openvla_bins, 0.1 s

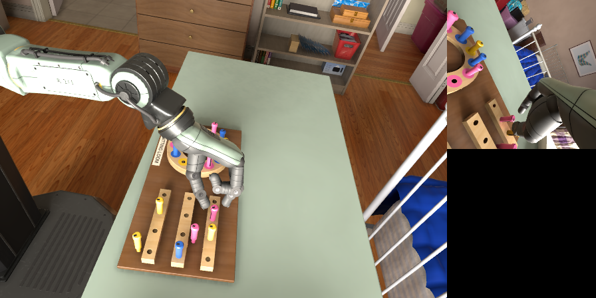R -14 98 597, -1 94 34, 98 -5 17, 10, tips 20 35 149, 21 77 151, 8 52 90, -13 48 79. Camera 582, 13 -70 -70

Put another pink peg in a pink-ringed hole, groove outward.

128 130 129 128 128 128 23 128 128 128 128 128 128 128 128 128 128 128 128
